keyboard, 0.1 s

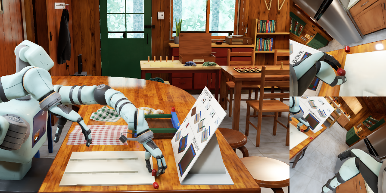R -210 384 1004, 0 100 0, 98 0 -20, 81, tips 13 -10 103, 18 89 104, 3 90 105. L 35 603 1256, 0 100 0, -77 0 64, 27, tips 12 -19 104, 18 -59 105, 4 -59 105. Base. Camera 1626, 0 24 97, 100 0 0

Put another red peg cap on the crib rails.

-
